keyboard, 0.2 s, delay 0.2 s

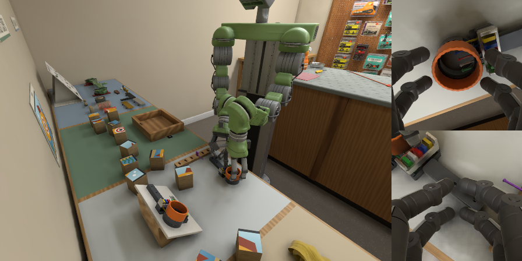R 97 521 679, -23 71 -67, -95 0 32, 4, tips 18 -10 146, 18 10 147, -18 10 146, -18 -10 147. L 143 503 560, -1 100 0, -15 0 99, 57, tips 19 37 146, 18 -37 146, -18 -37 146, -18 37 147. Base. Camera 1430, 0 50 87, 100 0 0

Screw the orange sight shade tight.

L> x14 thumb 0 4 0 index 0 -3 -1 middle 0 -2 -1 ring 0 2 -1
